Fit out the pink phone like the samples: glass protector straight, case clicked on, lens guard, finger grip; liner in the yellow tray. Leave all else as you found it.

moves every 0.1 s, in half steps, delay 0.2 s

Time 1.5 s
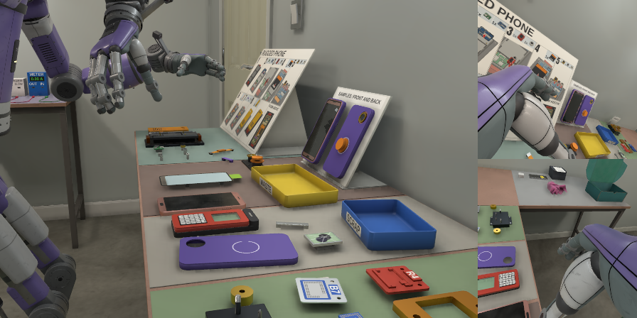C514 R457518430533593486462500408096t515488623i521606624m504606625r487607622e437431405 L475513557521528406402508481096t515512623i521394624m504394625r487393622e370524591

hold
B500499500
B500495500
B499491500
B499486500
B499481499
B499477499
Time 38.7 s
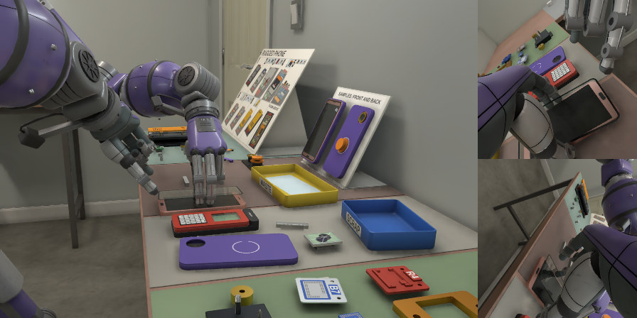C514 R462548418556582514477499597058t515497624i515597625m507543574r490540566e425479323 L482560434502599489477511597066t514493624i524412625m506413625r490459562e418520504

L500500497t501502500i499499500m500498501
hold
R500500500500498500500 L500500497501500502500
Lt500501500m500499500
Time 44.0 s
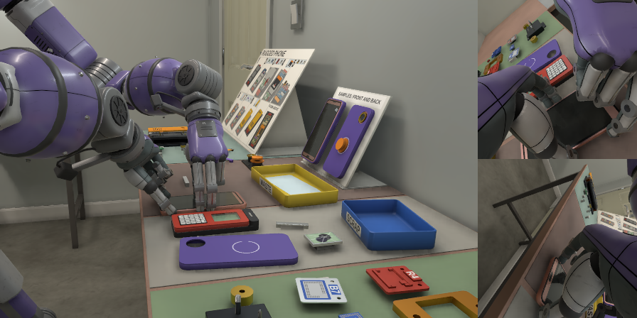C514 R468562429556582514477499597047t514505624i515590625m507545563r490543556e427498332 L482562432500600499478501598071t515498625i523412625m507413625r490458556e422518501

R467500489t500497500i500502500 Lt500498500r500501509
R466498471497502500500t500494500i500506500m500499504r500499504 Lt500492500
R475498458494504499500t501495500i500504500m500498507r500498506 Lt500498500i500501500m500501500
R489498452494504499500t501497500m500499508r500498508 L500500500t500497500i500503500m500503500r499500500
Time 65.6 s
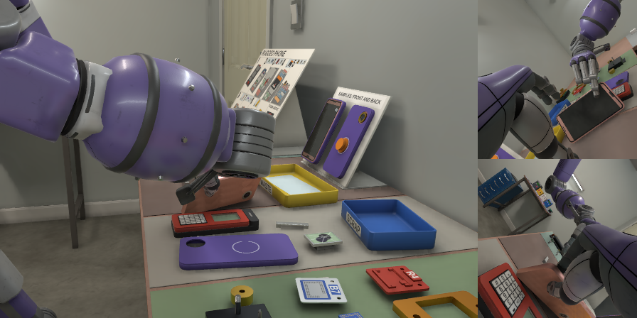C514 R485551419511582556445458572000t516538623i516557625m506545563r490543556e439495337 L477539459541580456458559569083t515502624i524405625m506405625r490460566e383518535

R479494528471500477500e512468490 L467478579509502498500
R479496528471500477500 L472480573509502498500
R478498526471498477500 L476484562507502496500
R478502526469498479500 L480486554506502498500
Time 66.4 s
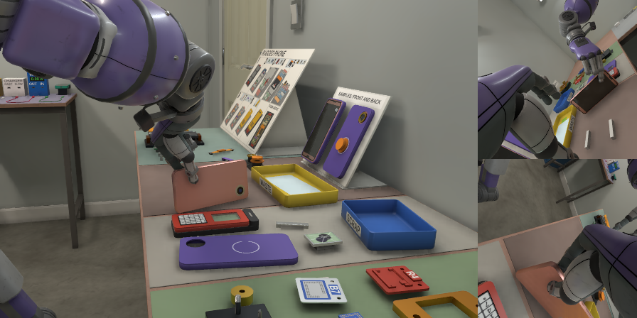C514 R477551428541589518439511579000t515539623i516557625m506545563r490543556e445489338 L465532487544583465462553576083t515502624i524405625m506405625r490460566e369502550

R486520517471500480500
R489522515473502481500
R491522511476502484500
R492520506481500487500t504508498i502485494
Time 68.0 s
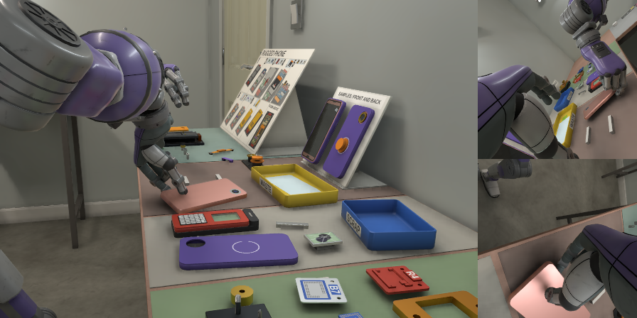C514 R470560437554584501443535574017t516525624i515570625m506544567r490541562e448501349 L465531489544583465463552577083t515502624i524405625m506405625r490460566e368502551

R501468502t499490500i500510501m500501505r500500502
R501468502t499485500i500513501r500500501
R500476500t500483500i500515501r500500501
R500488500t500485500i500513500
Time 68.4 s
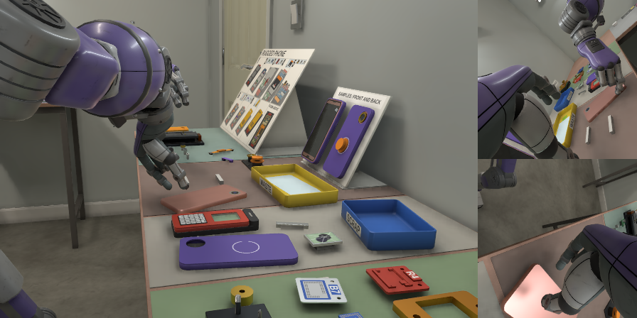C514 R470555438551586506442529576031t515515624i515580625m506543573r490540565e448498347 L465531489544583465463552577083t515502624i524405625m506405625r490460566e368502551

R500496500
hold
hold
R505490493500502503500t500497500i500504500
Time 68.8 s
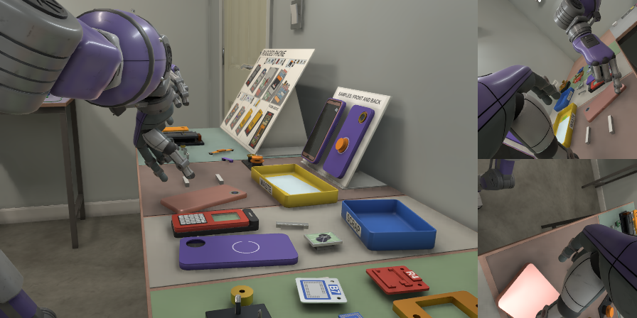C514 R470553438551586506442529576056t515498624i515595625m506543574r490540566e448497347 L465531489544583465463552577083t515502624i524405625m506405625r490460566e368502551

R512480483499506508500
R523480465500512516500
R530490452500518521500
R539492441501522526500
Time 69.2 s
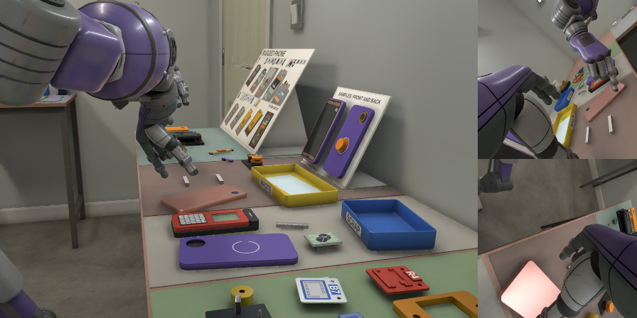C514 R472550434546589504443526578061t515495624i515599625m506543574r490540566e449494344 L465531489544583465463552577083t515502624i524405625m506405625r490460566e368502551

R541492437500522528500
R543492433502524530500
R543492433502524530500
R541496434500524528500
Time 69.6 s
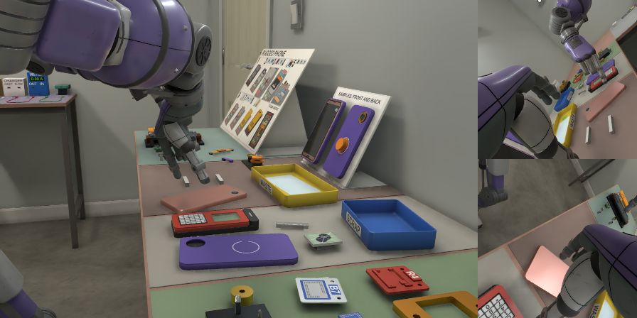C514 R480548421527596498453515587061t515495624i515599625m506543574r490540566e447487338 L465531489544583465463552577083t515502624i524405625m506405625r490460566e368502551

R543498433499524530500
R543502433500524531500
R543504433500524528500e508492504
R540506435499522527500e511494507
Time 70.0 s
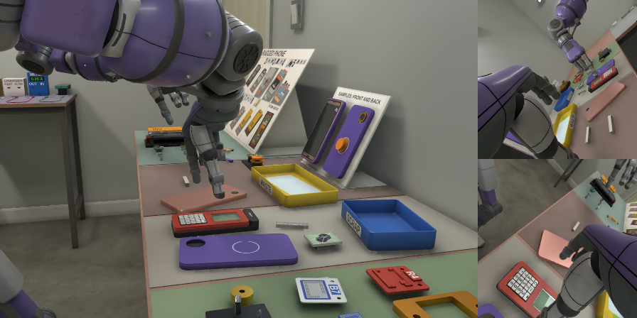C514 R488548407505600495466506594061t515495624i515599625m506543574r490540566e446485337 L465531489544583465463552577083t515502624i524405625m506405625r490460566e368502551

R540506438499522527500
R535508445501520526500
R530506454500516521500
R524506460498514517500
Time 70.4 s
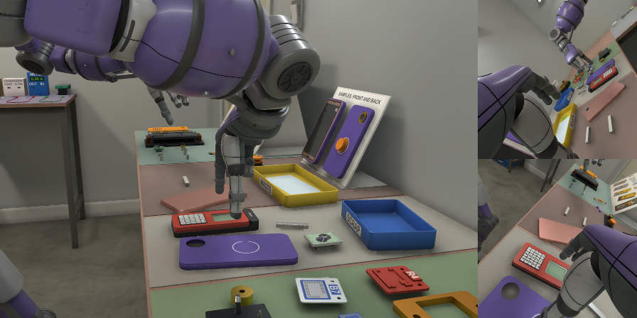C514 R496549393483598497482500598061t515495624i515599625m506543574r490540566e449485339 L465531489544583465463552577083t515502624i524405625m506405625r490460566e368502551

R520504468500510513500
R515502474501508510500
R512502483498506507500
hold
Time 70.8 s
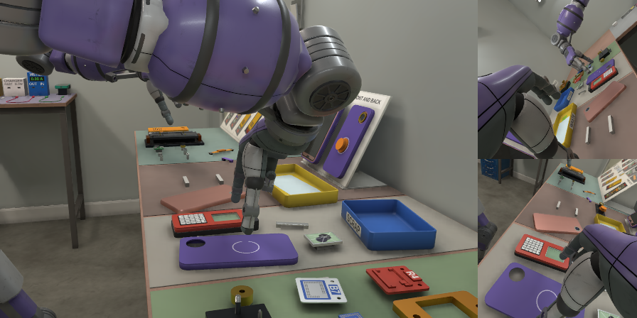C514 R499550387474597499489498599061t515495624i515599625m506543574r490540566e451486342 L465531489544583465463552577083t515502624i524405625m506405625r490460566e368502551

hold
R500500500500500500500
hold
hold
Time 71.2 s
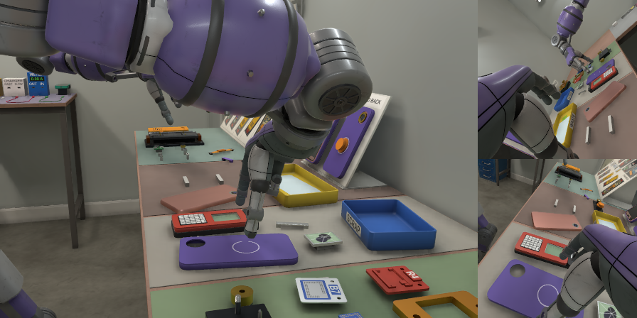C514 R500550386473596498491499600061t515495624i515599625m506543574r490540566e452486343 L465531489544583465463552577083t515502624i524405625m506405625r490460566e368502551

R497512500
R494526499
R489538499
R489540499
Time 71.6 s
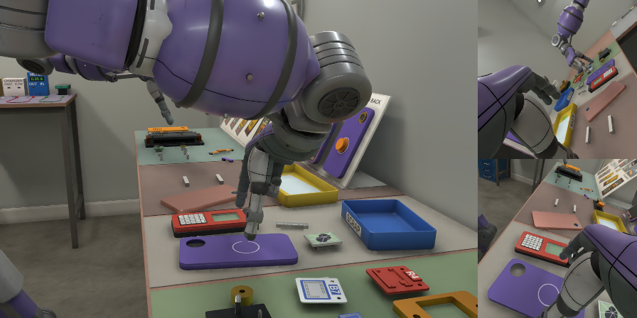C514 R500552386473596498491499600061t515495624i515599625m506543574r490540566e452487343 L465531489544583465463552577083t515502624i524405625m506405625r490460566e368502551

R492538499
R496532501
R497524500
R500516500
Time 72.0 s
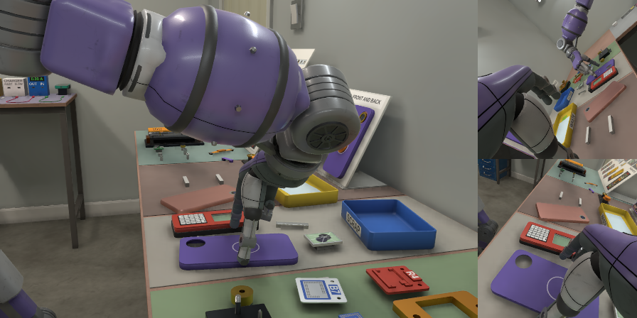C514 R498561386472596498491499600061t515495624i515599625m506543574r490540566e451491344 L465531489544583465463552577083t515502624i524405625m506405625r490460566e368502551

R500510500
hold
hold
hold
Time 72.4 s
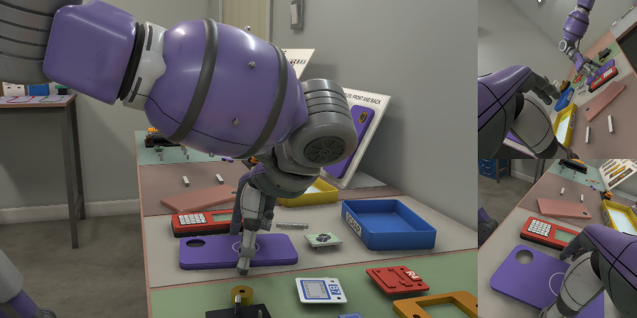C514 R498562386473596498491499600062t515494624i515599625m506543574r490540566e451491345 L465531489544583465463552577083t515502624i524405625m506405625r490460566e368502551

R499500498
R499498498t499504500i500497500
Rt500504501i501496501
Rt500509501i500492501m500500498r500500498
Rt500513502i500488502m500500497r500500497
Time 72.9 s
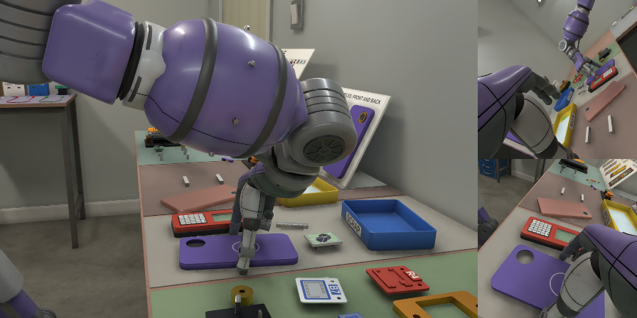C514 R498562386473596498491499600059t515496624i515597626m506543574r490540566e451491345 L465531489544583465463552577083t515502624i524405625m506405625r490460566e368502551

Rt500512501i500490501m500500497r500500497
Rt500509501i500495501m500500497r500500497
Rt500509500i501495500m500500497r500500497
Ri501494500m500500497
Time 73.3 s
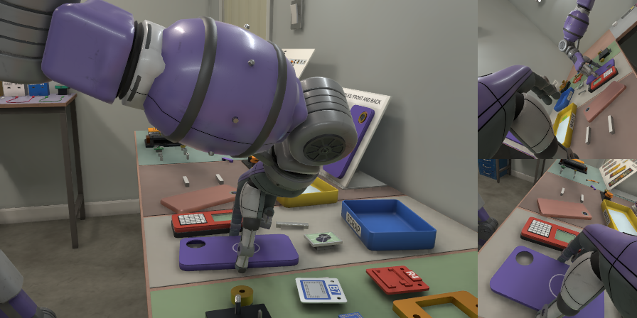C514 R498562386473596498491499600051t515500625i515590627m506543571r490540562e451491345 L465531489544583465463552577083t515502624i524405625m506405625r490460566e368502551

Rm500500497r500500497
Rt500510500i500492500m500500497
Rt500511501m500500497r500501497
Rt500512501i500492500m500500497
Ri500491500m500501498
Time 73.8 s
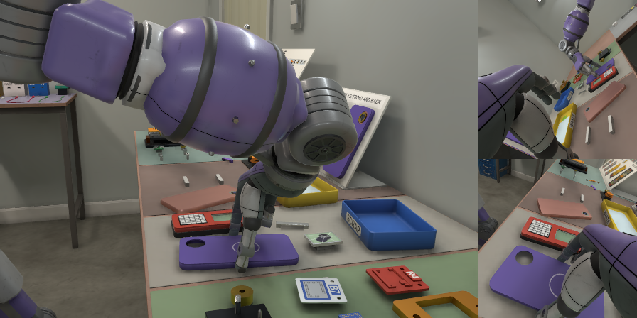C514 R498562386473596498491499600051t515500625i515590626m506543566r490540559e451491345 L465531489544583465463552577083t515502624i524405625m506405625r490460566e368502551

Rm500501498r500501499
R500498500
R500482500
R500464500500502500500m500501499r500501499
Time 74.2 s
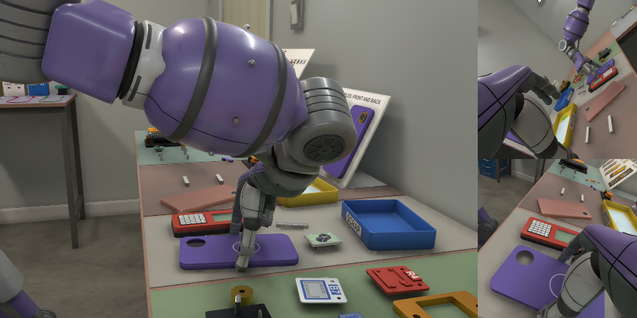C514 R498562386473596498491499600051t515501625i515590626m506544563r490542556e451491345 L465531489544583465463552577083t515502624i524405625m506405625r490460566e368502551

R498454507500512500500e490472472
R496456514500522500500
R494468521500532500500
R494482524501536502500
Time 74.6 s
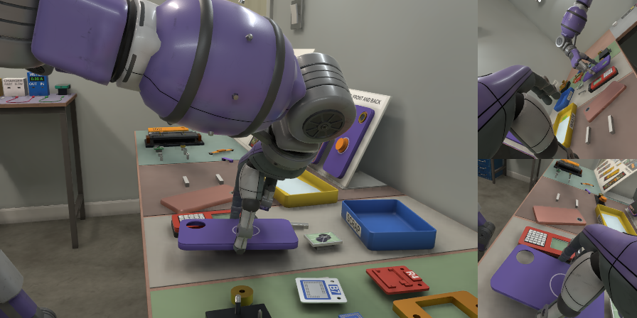C514 R497554387473596500498500600051t515501625i515591626m506545562r490543556e449487340 L465531489544583465463552577083t515502624i524405625m506405625r490460566e368502551

R492490525501538502500
R494492524502538499500
R491496523502538499500
R491496523500538500500
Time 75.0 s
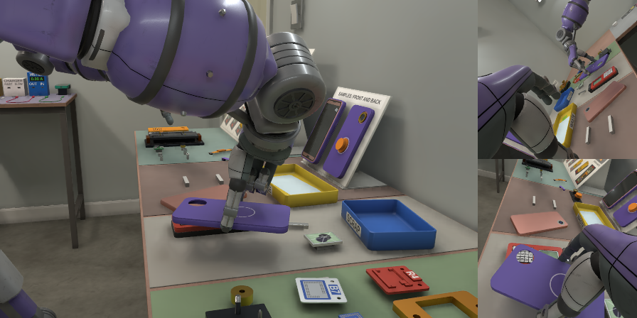C514 R496551392474596507525499597051t515501625i515591626m506545562r490543556e443483334 L465531489544583465463552577083t515502624i524405625m506405625r490460566e368502551

R492496525500540500500
R492496525500538500500
R492496525500538500500
R492496525500538500500
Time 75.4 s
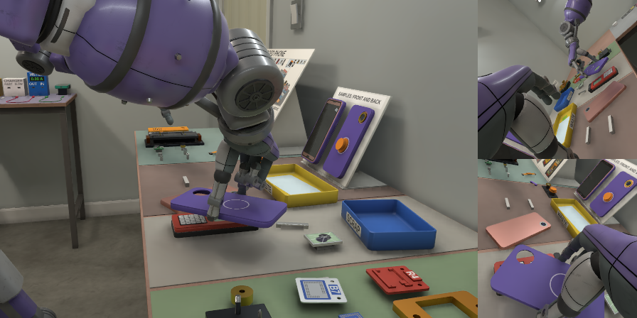C514 R494550398477596514551500586051t515501625i515591626m506545562r490543556e439480329 L465531489544583465463552577083t515502624i524405625m506405625r490460566e368502551

R492496525502538499500
R492496525502538499500
R491494523500538500500
R491496526501538502500
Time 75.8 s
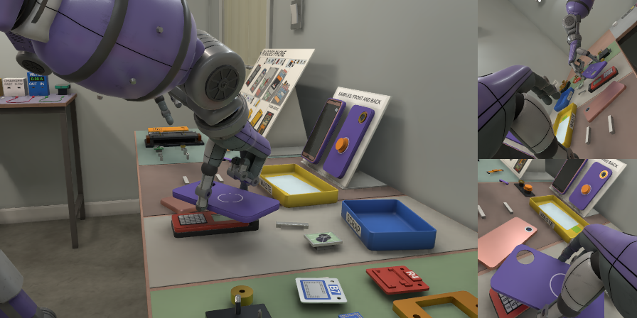C514 R493549403482596520572499569051t515501625i515591626m506545562r490543556e436477327 L465531489544583465463552577083t515502624i524405625m506405625r490460566e368502551

R491496526501538502500
R492496525500538500500
R492498525500538500500e501520507
R493500526500538500500e503524510
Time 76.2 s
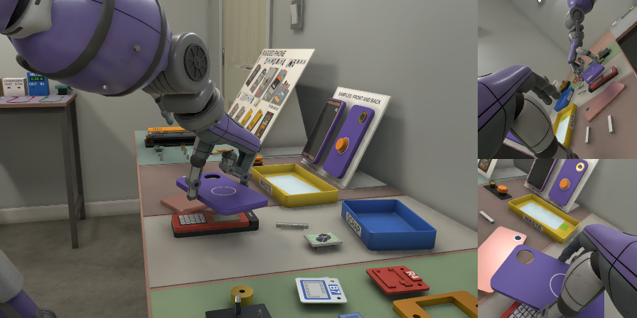C514 R491548409487596524588500547051t515501625i515591626m506545562r490543556e435478327 L465531489544583465463552577083t515502624i524405625m506405625r490460566e368502551

R493502526500540500500
R493502526500540500500
R492504525500538500500
R492504525499538498500
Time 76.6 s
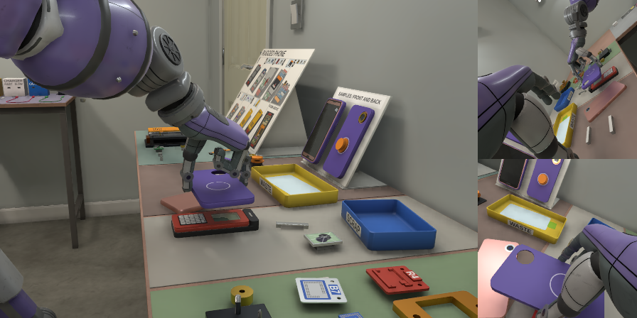C514 R489548414494596527598500521051t515501625i515591626m506545562r490543556e435485329 L465531489544583465463552577083t515502624i524405625m506405625r490460566e368502551

R492504525499538498500
R492504528500538500500
R491506526500538500500
R491506526500538500500
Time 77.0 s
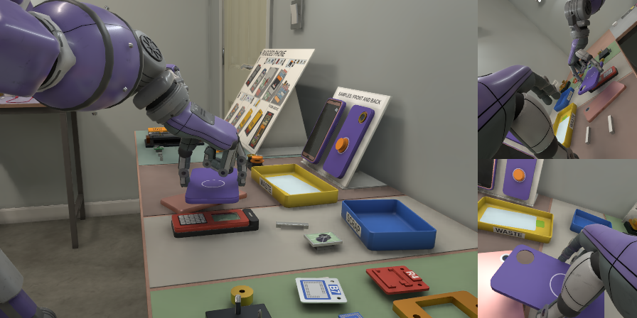C514 R488549419503596527600499494051t515501625i515591626m506545562r490543556e436496336 L465531489544583465463552577083t515502624i524405625m506405625r490460566e368502551

R491506526500538500500e512554555
R492506528500536500500
R493506526499536498500
R493504526497538500500
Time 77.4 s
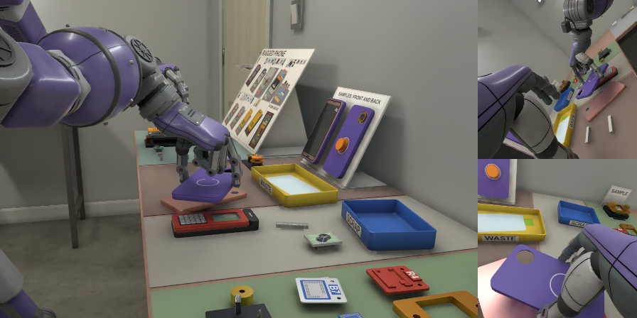C514 R486550426511596526593499464051t515501625i515591626m506545562r490543556e438508347 L465531489544583465463552577083t515502624i524405625m506405625r490460566e368502551

R491506526498538501500
R492506528500536500500
R491506526500536500500
R492506525500536500500e504528567
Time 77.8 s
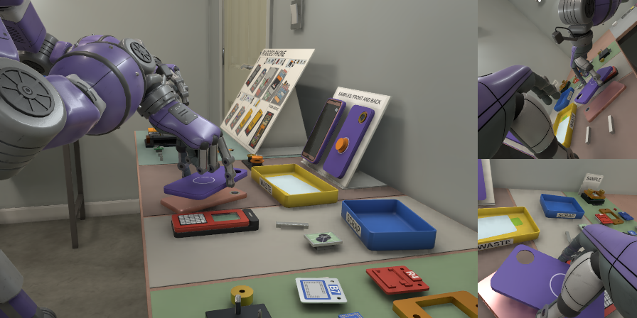C514 R485551430517596522582499443051t515501625i515591626m506545562r490543556e438518362 L465531489544583465463552577083t515502624i524405625m506405625r490460566e368502551

R493506526500530500500e493528563
R496508524500524500500e433558582
R494516515500522500500e415560579
R492522506497518500500e443536553
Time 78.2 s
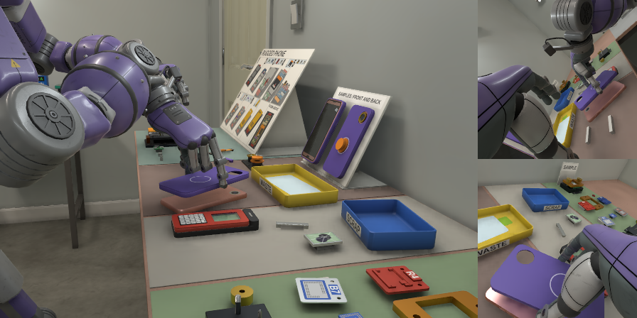C514 R484552436521596519567500426051t515501625i515591626m506545562r490543556e433526377 L465531489544583465463552577083t515502624i524405625m506405625r490460566e368502551

R498524504499510498500e471516527
R500524500e478508511
R499516498
hold
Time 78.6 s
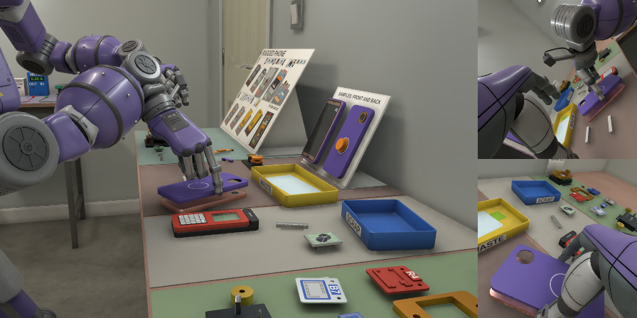C514 R483557437522596516560499420051t515501625i515591626m506545562r490543556e424531384 L465531489544583465463552577083t515502624i524405625m506405625r490460566e368502551

R500502500
hold
hold
R501500504498500501500
R501504507500500503500
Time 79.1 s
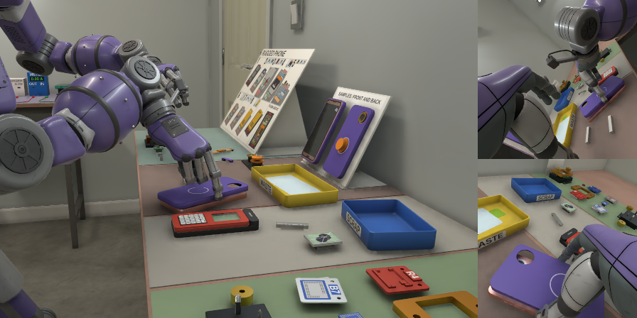C514 R483558436523596516560499420051t515501625i515591626m506545562r490543556e423531384 L465531489544583465463552577083t515502624i524405625m506405625r490460566e368502551

R501506507500500503500i501489501
R501508507500500503500
R501508504
R500510503
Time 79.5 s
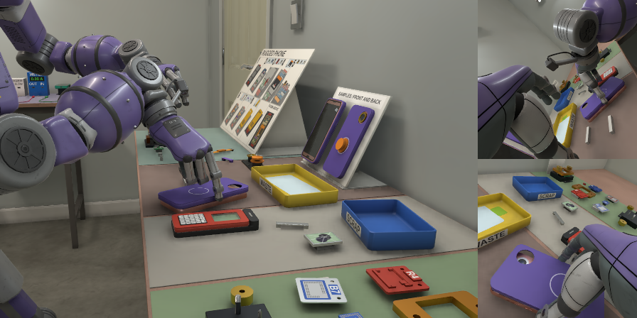C514 R483559438521597515560499420051t515501625i515591626m506545562r490543556e424532386 L465531489544583465463552577083t515502624i524405625m506405625r490460566e368502551

R500510500
R500510500
hold
hold
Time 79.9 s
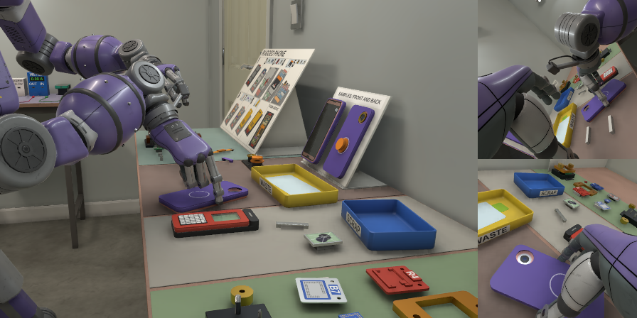C514 R483561438521597515560500420051t515501625i515590626m506545562r490543556e423532386 L465531489544583465463552577083t515502624i524405625m506405625r490460566e368502551

R500500500
hold
hold
hold
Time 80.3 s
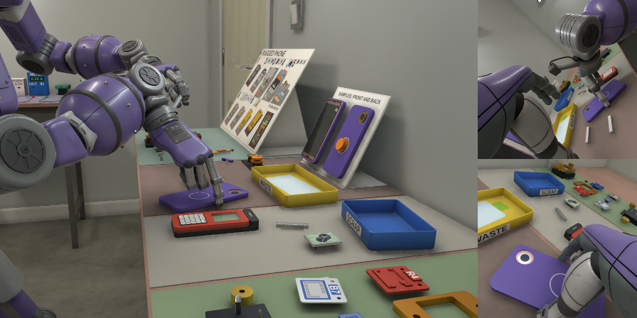C514 R483561438521597515560500420051t515501625i515591626m506545562r490543556e423532386 L465531489544583465463552577083t515502624i524405625m506405625r490460566e368502551

hold
hold
Rt500507500i500493500
Rt500502500i500498500
Rt500499500i500501500
Rt500499500i500502500
Rt500499500
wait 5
R500496500
R502488499502500499500
R503482497503500497500
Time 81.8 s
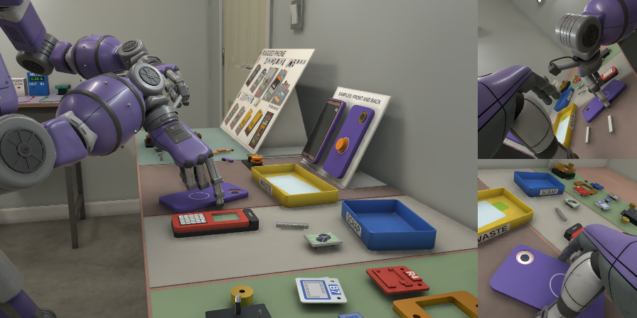C514 R483561438521597515560500420055t515499625i515593626m506545562r490543556e423532386 L465531489544583465463552577083t515502624i524405625m506405625r490460566e368502551

R503484497
R502488499t500503500i500498500m500498512r500497511e492502506
R501494502t500509500i500493500
R498500501t500511500i500490500
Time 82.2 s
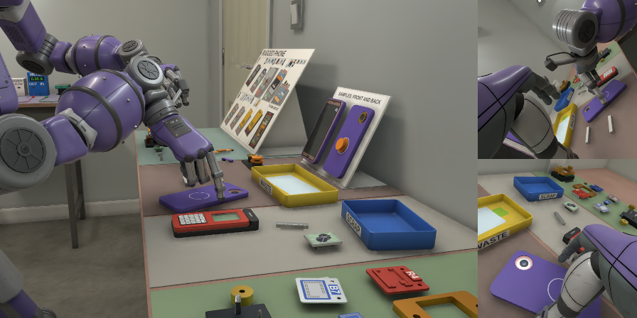C514 R484558438522596517560500420053t515500625i515592626m506544565r490542558e423532386 L465531489544583465463552577083t515502624i524405625m506405625r490460566e368502551

R500504500t500510500i500491500
Rt500501500i500501500
R500502500t500504500i500497500m500500499r500500499
R500502500t500501500m500501500r500501500
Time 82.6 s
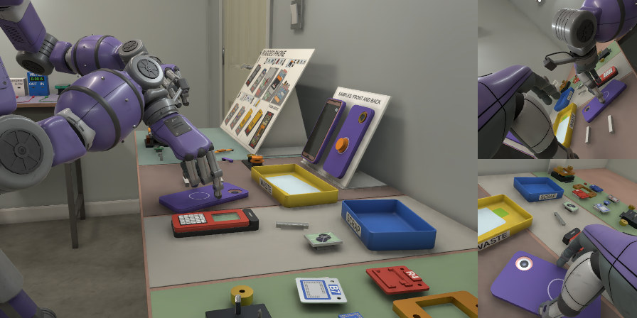C514 R484558438522596517560500420037t515510625i515583626m506543574r490540566e422532387 L465531489544583465463552577083t515502624i524405625m506405625r490460566e368502551

Rt500503500i500498500
R500504500t500503500i500497500m500500501
R500508500t500501500
R500510500t500506499i500492499m500500499r500500498
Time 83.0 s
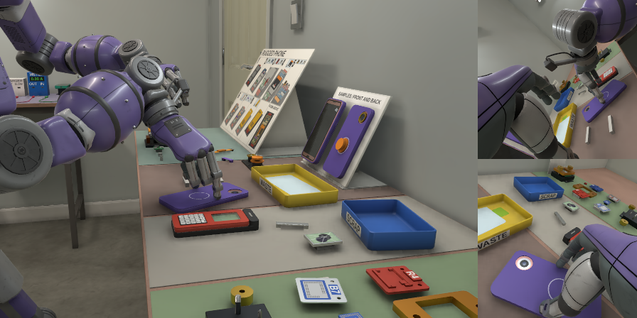C514 R484559438522596517560500420035t515513625i515581626m506544574r490541566e422532387 L465531489544583465463552577083t515502624i524405625m506405625r490460566e368502551

R500514500m500500497r500500497
R500520500
R500522500t500509499i501491499m500500497r500500497
R498526501t500511499i501490499m500500497r500500497
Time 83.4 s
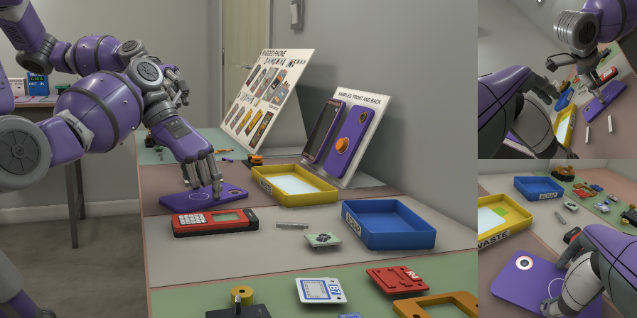C514 R484559438522596517560500420033t515513624i515578625m506544572r490541564e422532386 L464531489544583465463552577083t515502624i524405625m506405625r490460566e368502551

Rt500512499i501489499m500500497
Rm500500497r500500497
Ri501490499m500500497
Rt500511500m500500497r500501497
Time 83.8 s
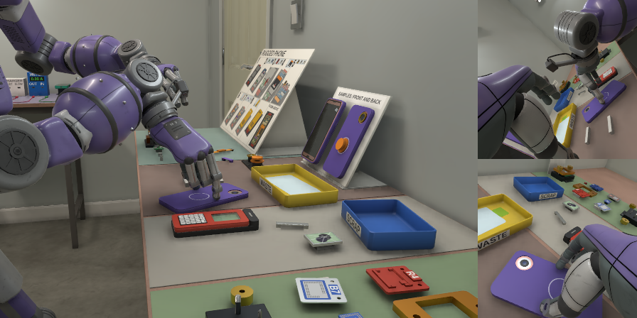C514 R484559438523596517560500420032t515513624i515578625m506544568r490541560e422532386 L464531489544583465463552577083t515502624i524405625m506405625r490460566e368502551

Rt500510500i501491499m500500497r500501497
Rm500500497 Lt500502500i498498500m499509499
Rt500508500i500494500m500501498r500501499 Lt500505500i495494500m498527490
Lt500508499i493492499m499545469
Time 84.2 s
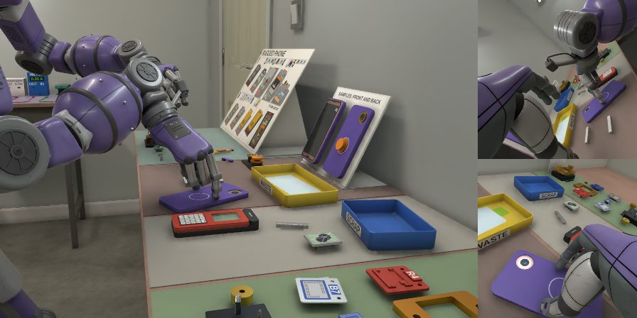C514 R484559438522596518560501420030t515514624i516576625m506544565r490542557e422532386 L464531489544583465463552577082t515503624i523404625m506407625r490460566e368502551

Rm500500501r500500501 Lt500508499i493493498m501540456
Lm502522462
hold
Li500499500m500501492
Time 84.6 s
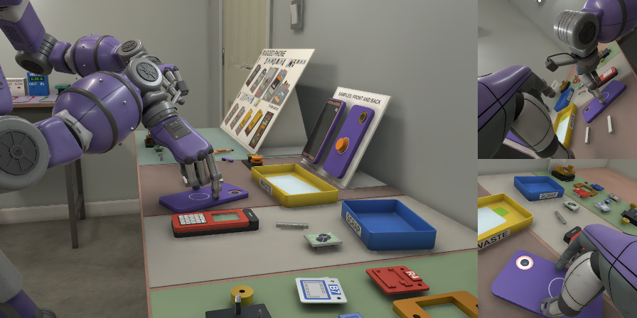C514 R484559438522596518560500420031t515514624i515576625m506544564r490542557e422532386 L464531489544583465463552577072t515512623i515395624m506455582r490460566e368502551

hold
Rm500500501r500500501
Rt500507499i500495499
R500524500i500496500 L506502501t501492501i500504501
R500520500t500504500i500498500m500500503r500499502 L514506504501496504500t501486502i500509502
R500514500t500501500i500502500m500500506r500499505 L528512508503490510500t500485499i500512501
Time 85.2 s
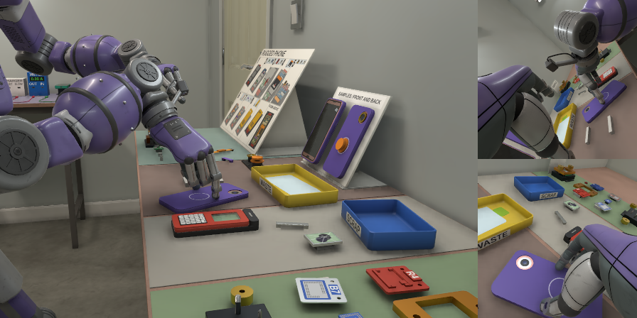C514 R484559438522596518560500420031t515514624i515576625m506544565r490542558e422532386 L464531489544583465463552577072t515512623i515394624m506456574r490460566e368502551

R500510500t500499500i500505500m500499508r500499506 L541518512506484513500t500488494i500514496
R500504500m500500506r500499505 L550526516507482518500t500488487i500512492
R502500499t499499501i499506501m500500503r500499503 L555530516508478522500t501489485i500512485
R502490499t499504501i499502501 L561532520509476524500t501490488i501511486
